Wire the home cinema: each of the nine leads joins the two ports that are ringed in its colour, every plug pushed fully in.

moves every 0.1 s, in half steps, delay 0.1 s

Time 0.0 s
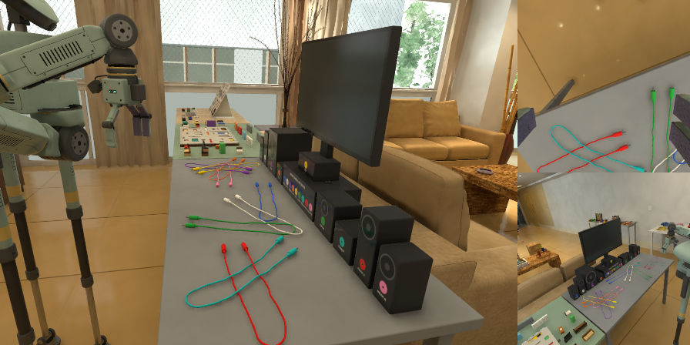C518 R421546444500600500517500598120e352526402

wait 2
R501502504503500500500
R501506512507500500500
R502510520512500499500e496506498
R504512527516500499500e490502500
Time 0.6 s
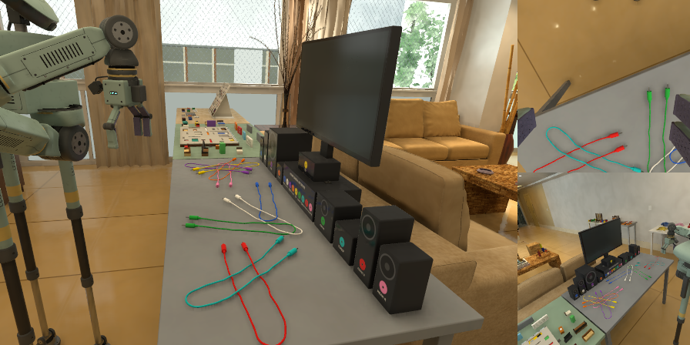C518 R421547446500600504517496598120e352526401

R504514534523500498500e489508498
R504514544528500498500e489514495
R504512551532502500500e491516494
R504510561537504501500e488518494
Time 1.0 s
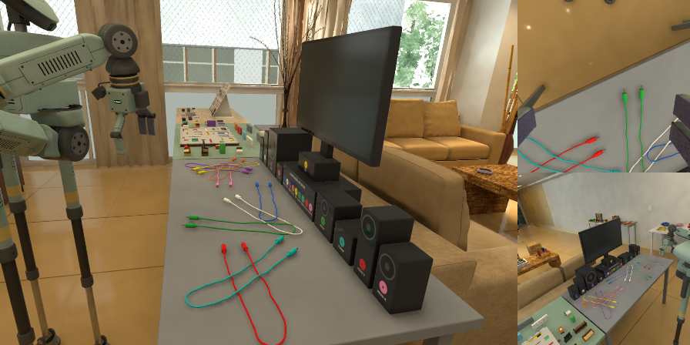C518 R422550455501597524518476596120e349529401

R505506567543506499500e485522493
R506498571548508498500e483526493
R507488573552510500500e480528492
R510478574558514503500e481530494
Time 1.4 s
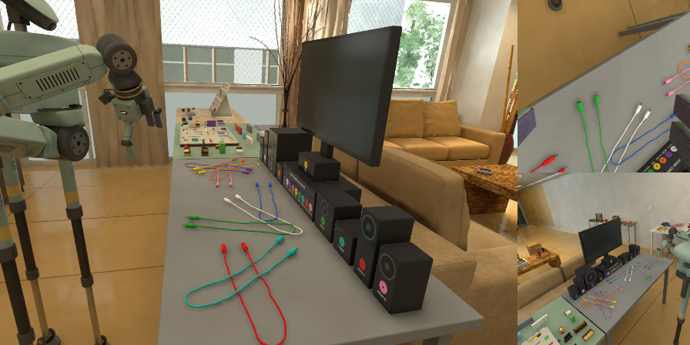C518 R423551469503586551522450584120e347532400

R515466570562518505500e478532493
R519454565563522507500e478534493
R525440556567526509500e477536494
R534430542572530513500e472538495
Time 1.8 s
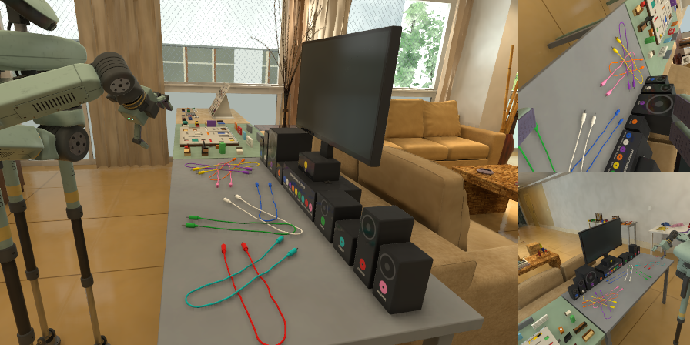C518 R427540485512550586537417543120e342540398

R544426521573536517500e471542496
R553426499574540522500e472544498
R563430478577542527500e470544499
R571440455579546533500e470544502
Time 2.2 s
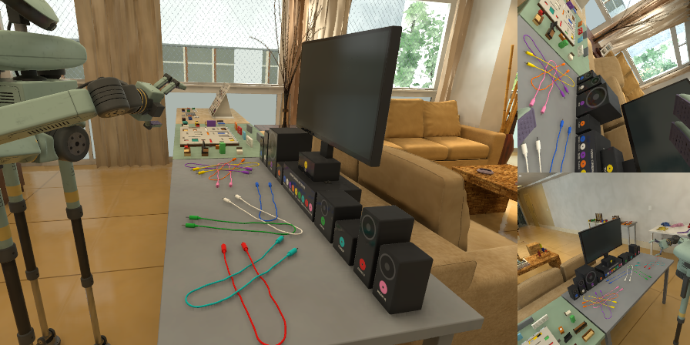C518 R438525486534503594554417483120e336548398

R578458431576548539500e468546503
R582484411575548545500e468550503
R581514397574548550500e471552503
R577548390575548558500e467552506
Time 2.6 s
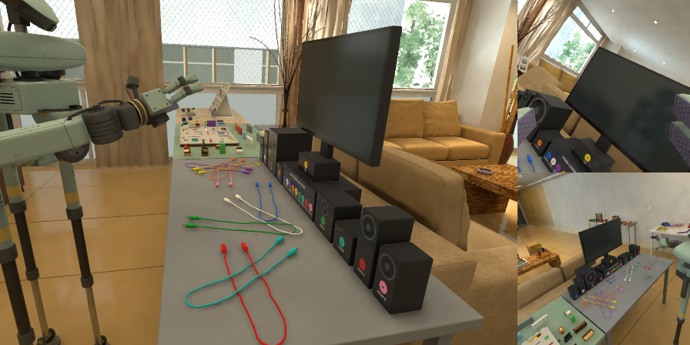C518 R456521468568473568558463427120e330557399

R565584391569546564500e467548509
R554612396565544569500e472544510
R543628401565542572500e481534508
R534636403560540572500e491522504
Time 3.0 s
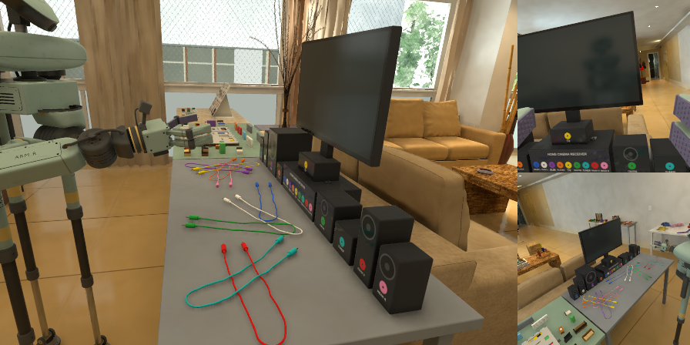C518 R468543445595489530532530410120e325566400

R531626398558542572500e510506498
R526604394554546567500e522490490
R516580391551550559500e535478488
R506564393549552553500e538470488
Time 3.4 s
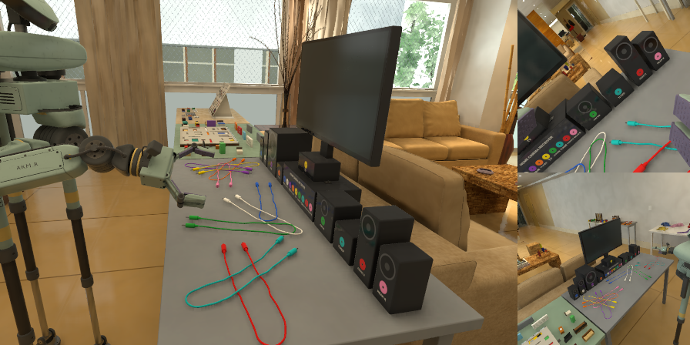C518 R473566423595530502480569430120e329566399

R493558400548556552500e538468488
R481552413549560549500e542470487
R473546431553562544500e549474490
R472536449556564539500e549480490
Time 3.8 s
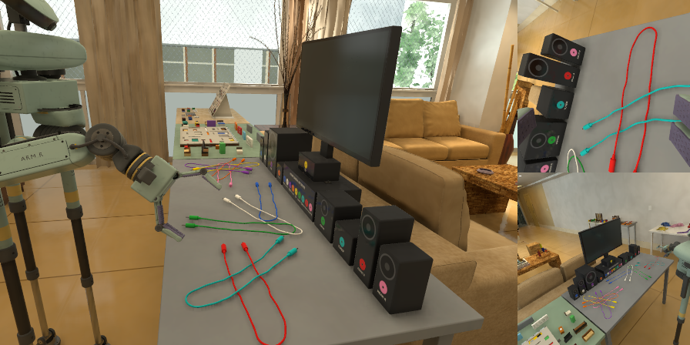C518 R469579404575565484433572479120e337561397

R473526468553562531500e546484492
R474526484550560526500e541492493
R478522493545556522500e538494495
R483516500541554520500e537496496
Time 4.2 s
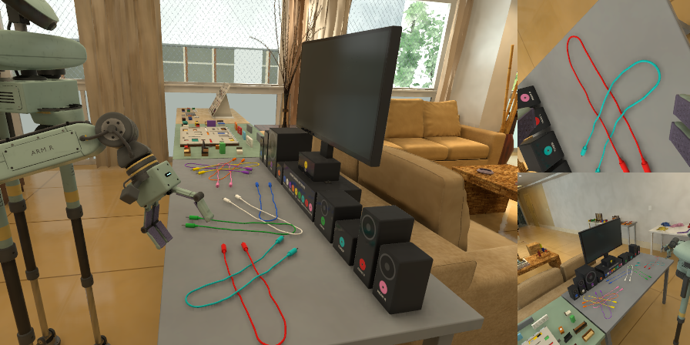C518 R463584400552584485424553537120e346559396

R483514504537552518500e535498498
R483512507533548519500e530498498
R481508508528542519500e528498498
R482506510524540517500e526498499
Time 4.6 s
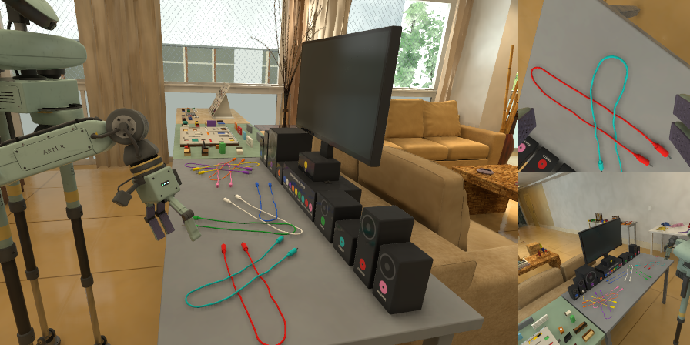C518 R460586401537592491437532571120e351559395

R485504510521538517500e523500498
R485502510519534516500
R487502509516528516500
R487500506514524512500
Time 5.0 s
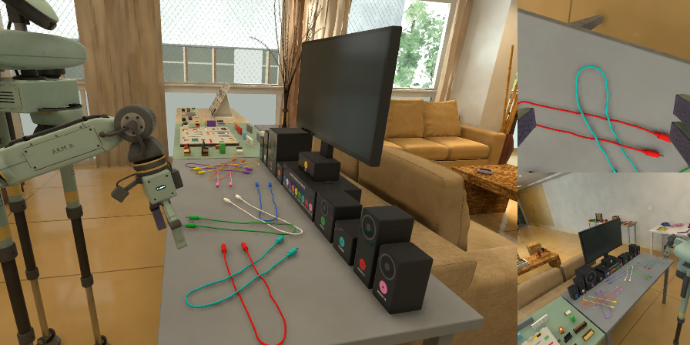C518 R456587403523597499458511590120e357558395

R490500507511522512500e517506500
R492500506509518509500e514506500
R495500506507512507500e510502500
R495498503503508505500
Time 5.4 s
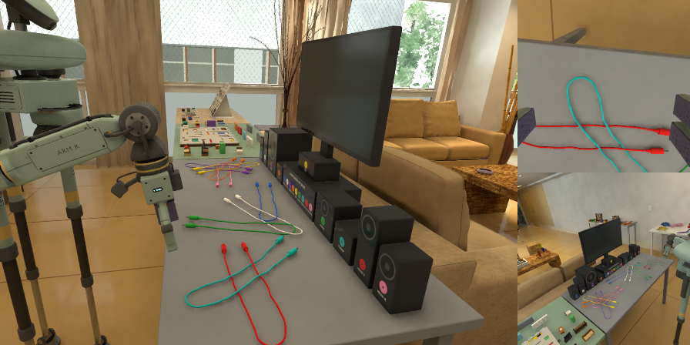C518 R454587405516599504471501596120e360559396

R497500502502504503500
R498500501501502502500
hold
hold
B500501501
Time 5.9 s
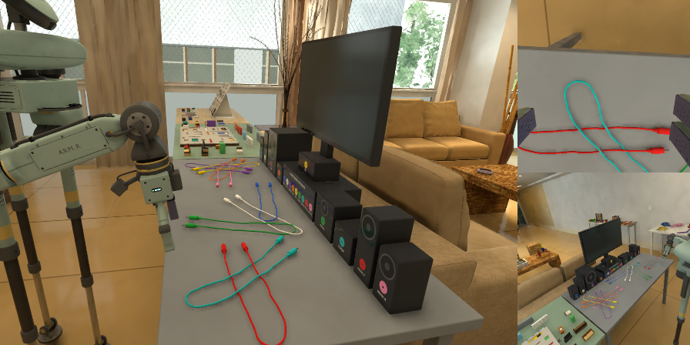C518 R454587405515599504473500596120e361558396

B501504504
B501510509
B502516515
B502522520
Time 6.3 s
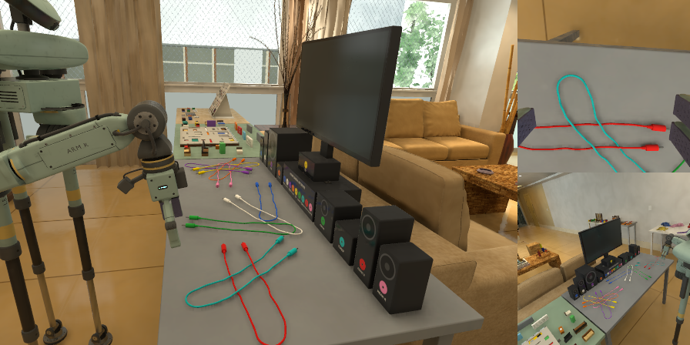C518 R457587413515599505470500595120e364558401

B503527525
B504532529
B504535533
B504539536
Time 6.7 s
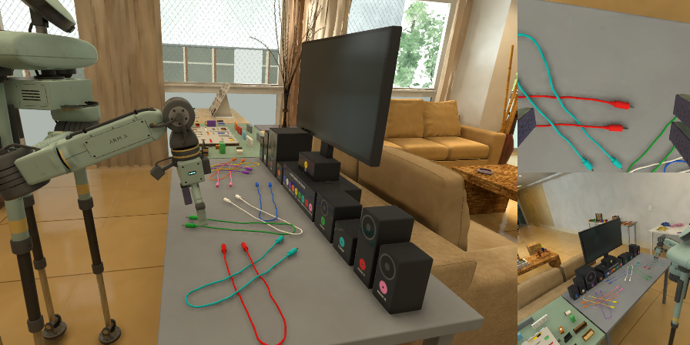C518 R467587440514599506462500593120e376558420

B504540537
B504541538
B504542539
B504542538
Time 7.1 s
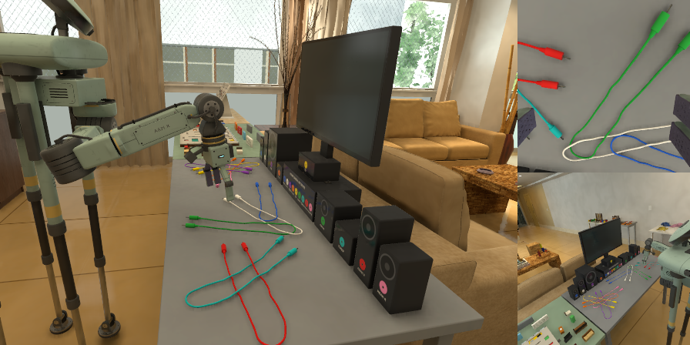C518 R476587472513599507453500588120e385558440

B504540537
B504538535
B503534531
B503530528
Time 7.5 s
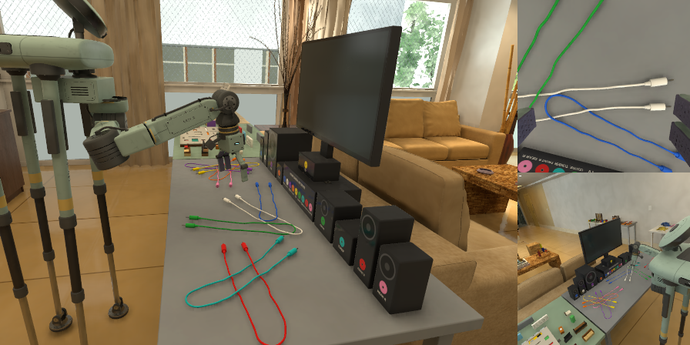C518 R482587512512599509443500582120e397558473

B503525524
B502521520
B502516515
B501510509
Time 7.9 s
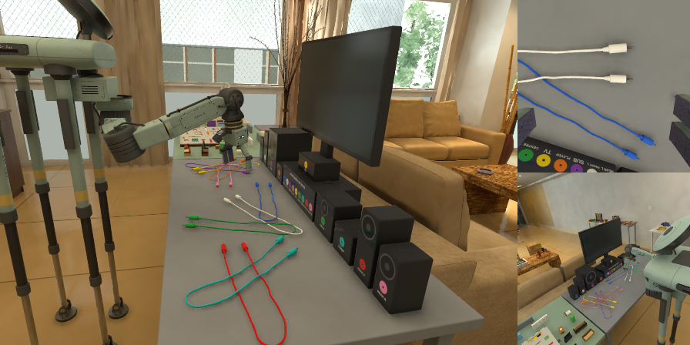C518 R483587531512599509438500578120e400558486

hold
hold
hold
hold
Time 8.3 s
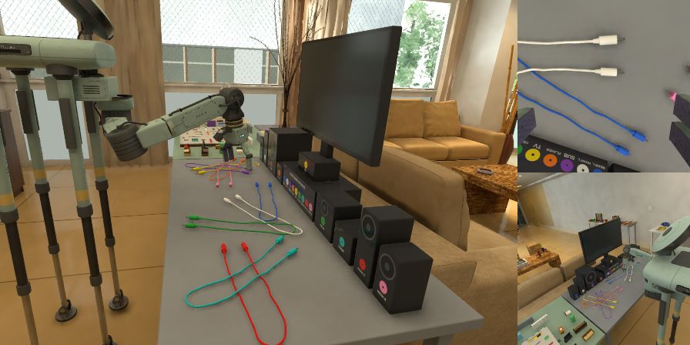C518 R483587535512599509437500578120e401558490

hold
hold
hold
R505502497500510500496
R510504493498522501487e497466500
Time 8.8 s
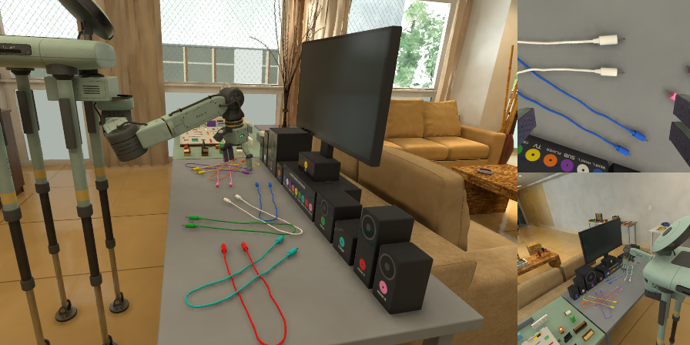C518 R483587535512599509438500578120e401558490

R515508487500536503500e497462500
R522510482500548503481e505478504
R527514479498558504500e513488508
R528514478498562504482e517490510
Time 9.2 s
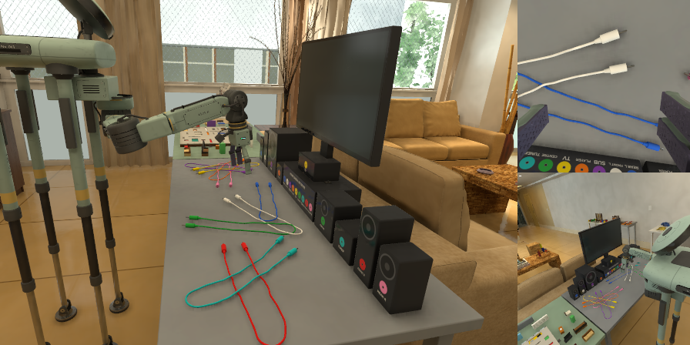C518 R487589532512599505464499593099e401553490

R528512478498564504500e521494512
R528512478499566506482e522494514
R528514478501566504500e522496514
R530514477501564504481e523496516
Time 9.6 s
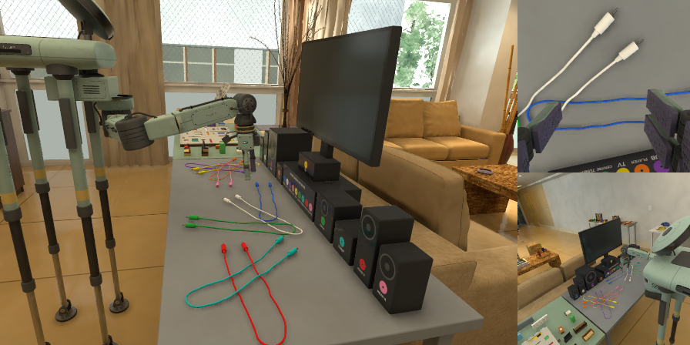C518 R494592526508600499518500598074e407551494

R528514478501564504500e527498518
R529514479501564504483e528500519
R529514479502564503500e521500517
R530516477504566502482
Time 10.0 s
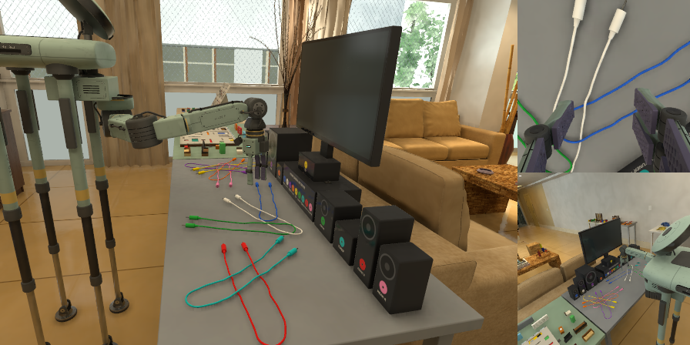C518 R501596521503600497562500578052e413551498

R532516475503564500500
R533520474501566502487
R536522475501564502500e533504526
R541524471503562500489e532504529
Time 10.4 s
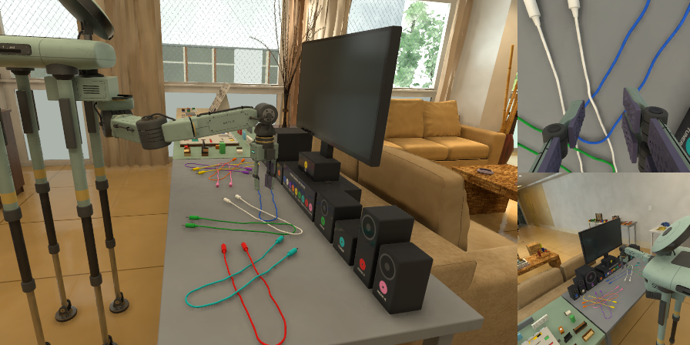C518 R508600516500600498592501539032e420553503

R543528467502558499500e531508530
R541530469502550499500e532508531
R536526475502538499500e529510531
R528520480499524498500e520508525
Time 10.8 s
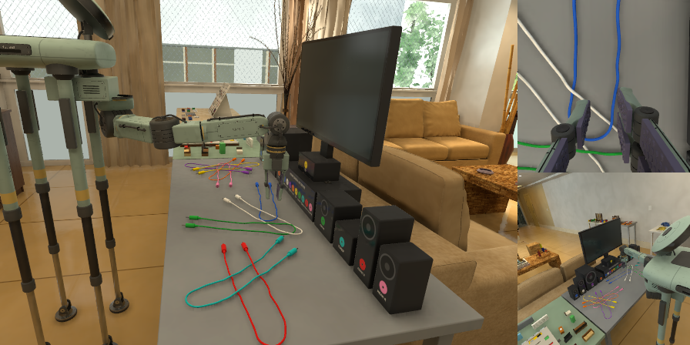C518 R517606509499600501600501502027e427554510

R516514489499512498500
R505504497
hold
hold
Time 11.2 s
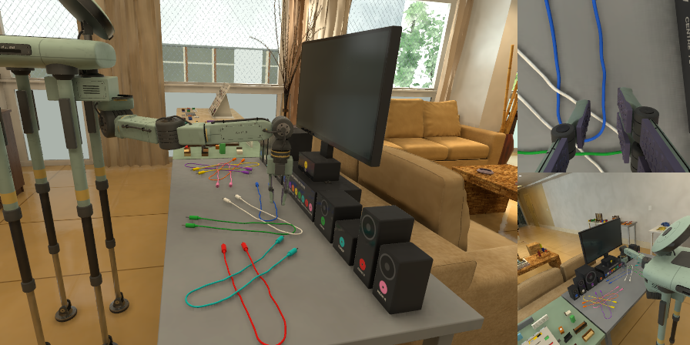C518 R519607508500600500600500497027e429555512

R500514500
R500530500
R500542500
R500542500
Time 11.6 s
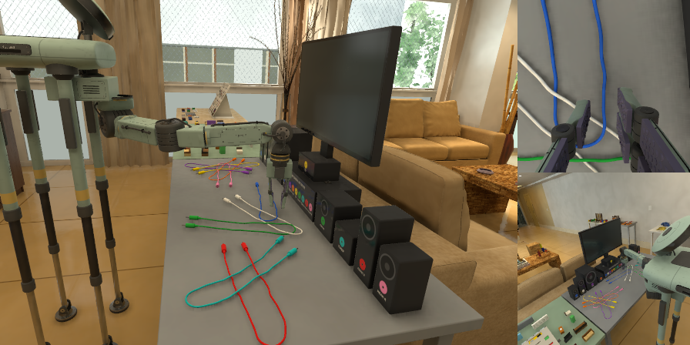C518 R519613508500600500600500497027e428558511

R497536500
R499524498
R500512500
hold
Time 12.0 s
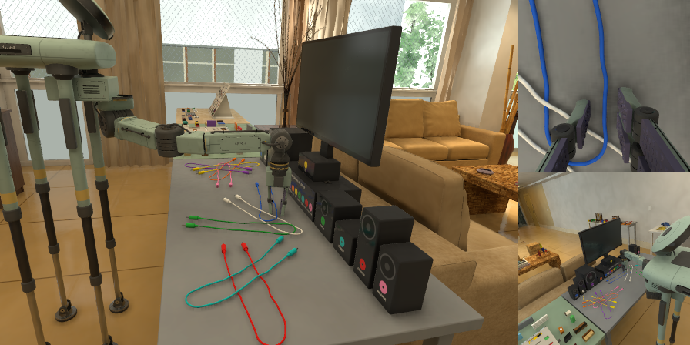C518 R518618507500600500600500497027e428561511

hold
R501506502500500500474
hold
hold
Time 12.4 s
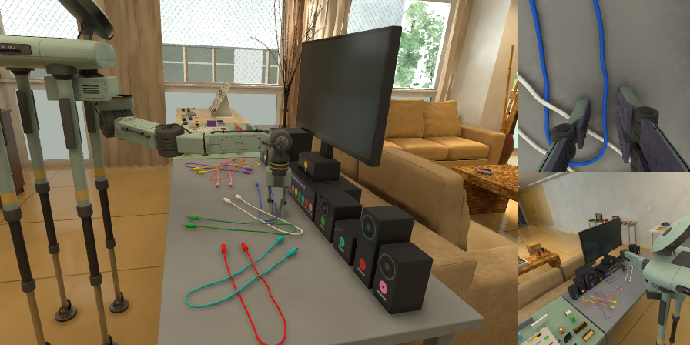C518 R518618508500600500600500497022e428561511

hold
hold
hold
hold
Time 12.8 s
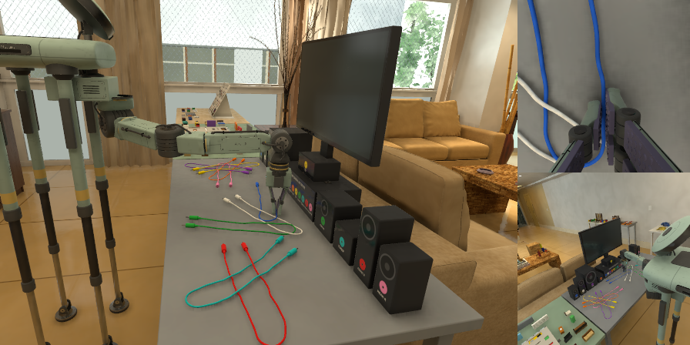C518 R518618508500600500600500497003e428561511

hold
R497484500497496500500
R496460501494490499500
R493428500490484500500e493458493
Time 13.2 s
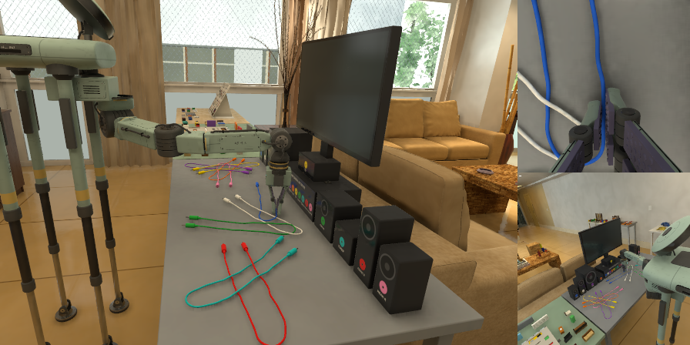C518 R518616508500600499600500499003e428561511

R490406500486478500500e491442494
R487392502486474500500e492436496
R487388502484474499500e487440495
R488390501486474498500e486440498
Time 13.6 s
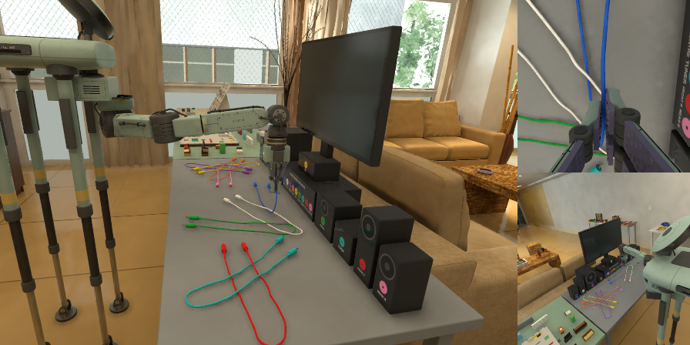C518 R515593508503599487598499518003e425547508

R488388501486474498500e487436502
R487388499485474496500e481438501
R488388501484474494500e482440503
R488390501485474496500e480442507
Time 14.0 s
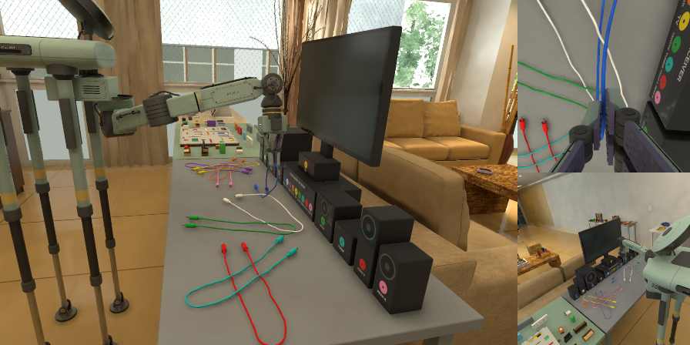C518 R513568508510597477593499537003e421533509

R488390501487474495500e480444507
R488390501485474493500e479446508
R488390501484474491500e477448509
R490388502486474490500e475448510
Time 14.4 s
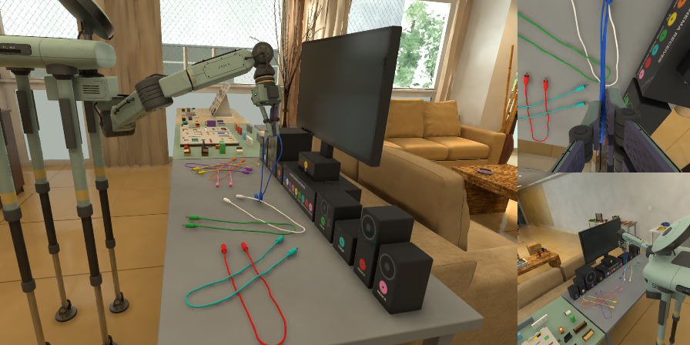C518 R510544508520593470583500555003e416521510

R488388501489474491500e476450512
R488390501489474491500e475452513
R488388504488474489500e476454514
R489388508489474488500e483466514
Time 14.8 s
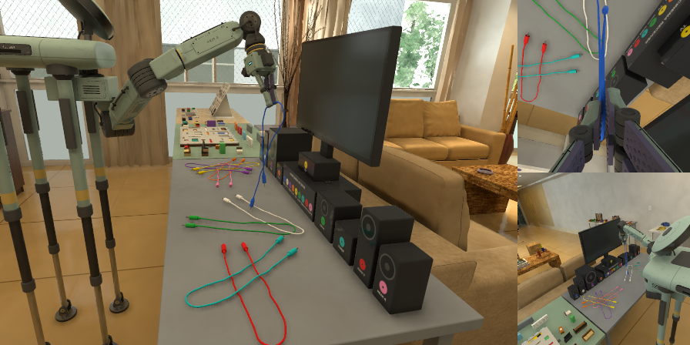C518 R508519509533588467571500571003e411511513

R488390514489472488500e490474514
R487412541490470490500
R487436572493470490500
R487470597497474495500
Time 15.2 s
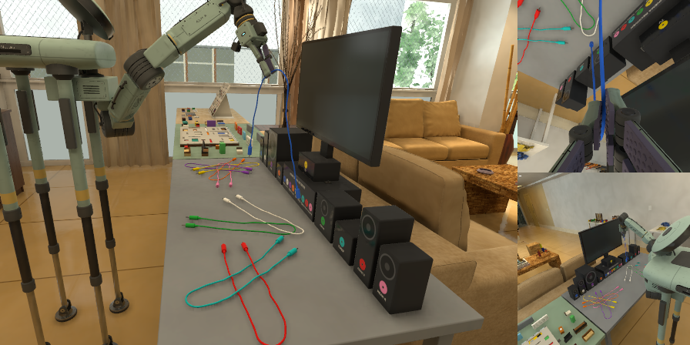C518 R505500518547583470554500584003e408506515

R488498608499476498500e502498503
R490512612500478500500e506500505
R489514613501480502500e512502511
R486520610502480503500e515506511
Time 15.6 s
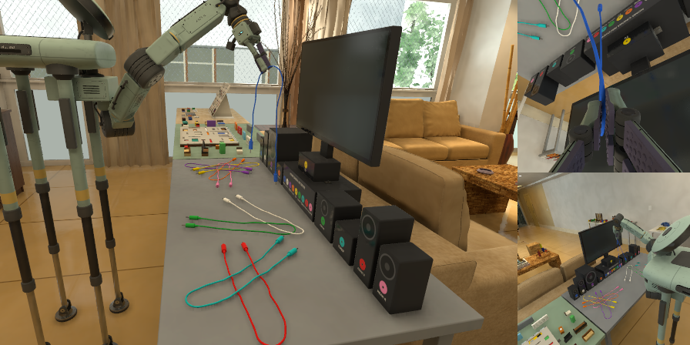C518 R502500541552582477539501592003e410505517

R484532596502478503500e514512502
R479556539505484507500
R474578474505492511500
R474586435505498514500
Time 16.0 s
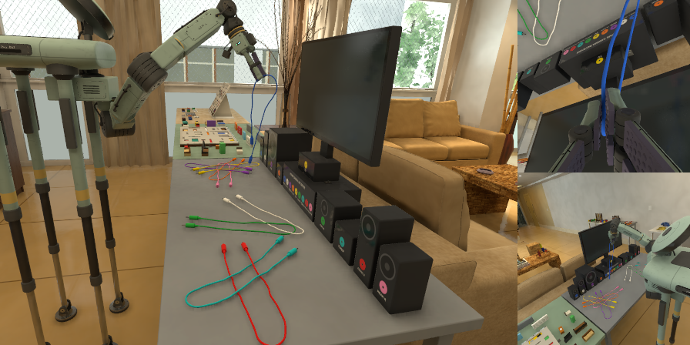C518 R498512551551585485528500596003e410511512

R475584422506500515500e469552439
R476580424505500514500e459538445
R477580421503502515500e457538449
R477580421503502515500e463544455
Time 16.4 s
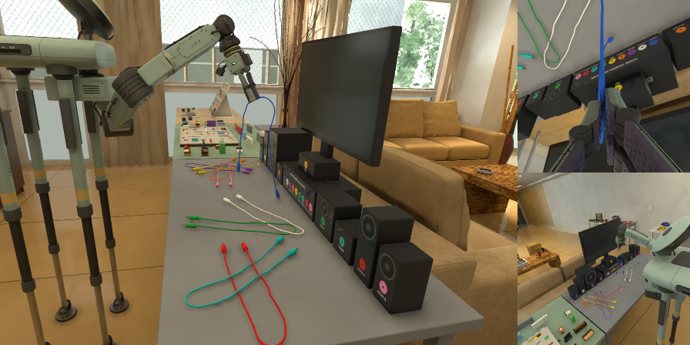C518 R492530534542590488528500596003e402522499

R476580424506502515500e467548460
R476580424504500517500e468548464
R476578424504500517500e464536469
R476576424504500517500e464530474
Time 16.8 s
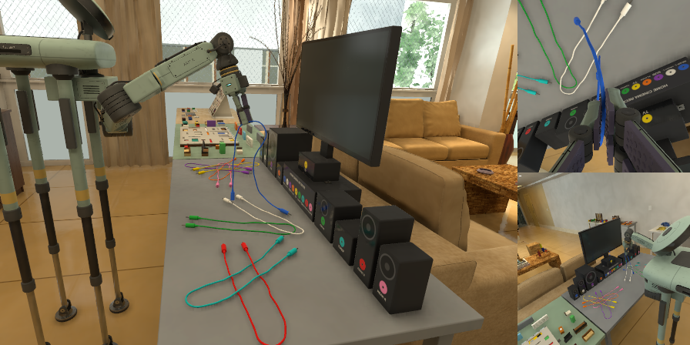C518 R487547518531595491529500596003e395531491

R475576422504500517500e462520478
R475576422504500517500e463512482
R475576422505500518500e472518485
R475576422505502518500e481528487
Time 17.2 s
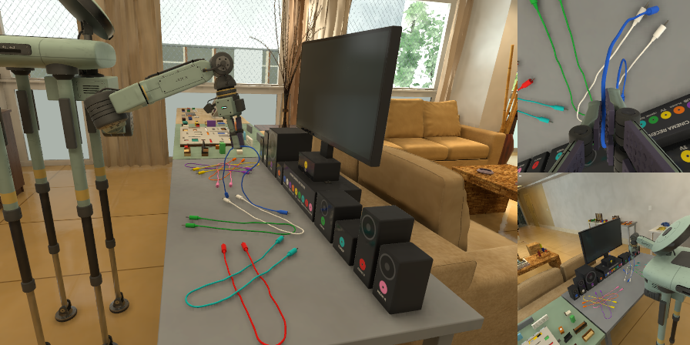C518 R482564501519598495528499596003e387536487

R475578422504500517500
R475578422503500515500
R475574422503500515500
R475576420502500513500
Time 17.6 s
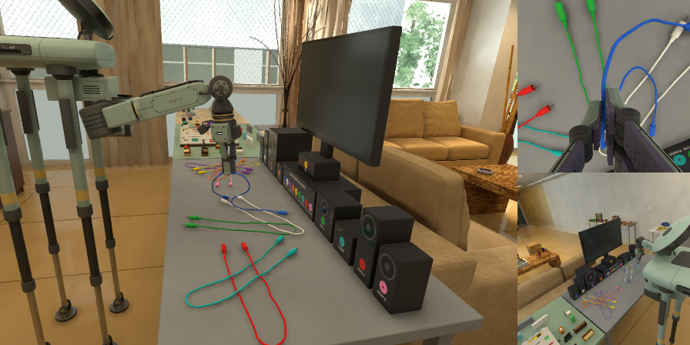C518 R476581484507600499529499596003e385544484

R477574421501500509500e490528492
R475572420500500507500e488524494
R474572418501500504500
R474574418500500503500
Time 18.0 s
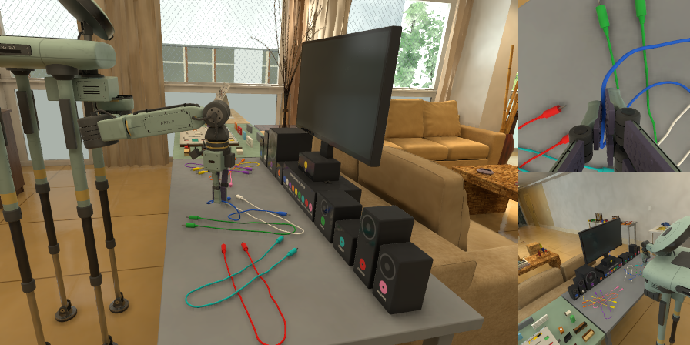C518 R470597466501600501529499596003e383551483

R478570420
R477568421498500501500
R480560429e499524498
R485546447e500514500
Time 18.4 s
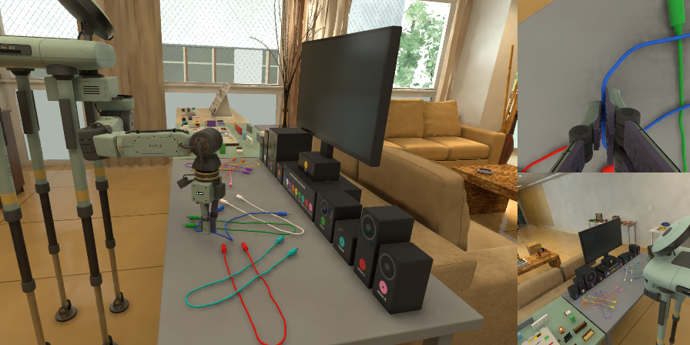C518 R465612449500600501529499596003e382558482

R489530464
R496514481
hold
R501500502
